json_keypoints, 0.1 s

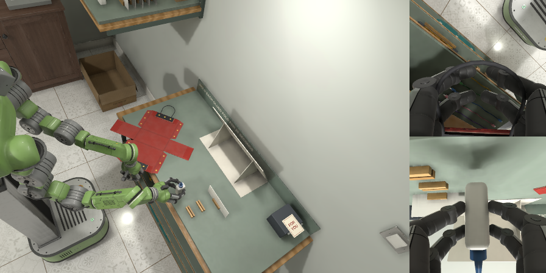R 576 -434 905, 85 -4 -52, 5 100 1, 25, tips 18 -21 146, 18 19 145, -18 21 146, -18 -20 146. L 431 -208 780, 4 1 -100, -64 77 -1, 12, tips 18 18 144, 18 -10 143, -18 -10 140, -18 13 141. Base. Camera 247 -851 2108, 41 42 -81, 84 -52 15
{"right": {"points": [473.4, -429.1, 967.2, 574.5, -456.1, 904.3, 576.7, -411.3, 904.7], "thumb": [18.3, -21.4, 145.7], "index": [18.4, 19.4, 145.4], "middle": [-18.4, 20.5, 145.6], "ring": [-18.4, -20.2, 145.7]}, "left": {"points": [427.0, -209.7, 899.6, 421.3, -196.0, 779.5, 441.7, -220.3, 780.0], "thumb": [18.2, 17.8, 143.9], "index": [18.4, -9.9, 142.6], "middle": [-18.4, -9.7, 140.2], "ring": [-18.4, 12.6, 140.7]}, "base": [0.0, 0.0, 0.000]}

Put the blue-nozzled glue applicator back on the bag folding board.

{"right": {"points": [473.3, -429.0, 967.4, 574.8, -448.8, 904.6, 576.3, -418.5, 904.9], "thumb": [18.3, -10.4, 142.0], "index": [18.4, 3.1, 139.7], "middle": [-18.4, 2.9, 139.0], "ring": [-18.4, -2.7, 139.0]}, "left": {"points": [427.8, -209.7, 902.8, 425.4, -200.5, 782.8, 438.3, -215.8, 783.0], "thumb": [18.2, 17.2, 144.5], "index": [18.4, -6.6, 141.9], "middle": [-18.4, -1.3, 137.6], "ring": [-18.4, 0.9, 137.4]}}
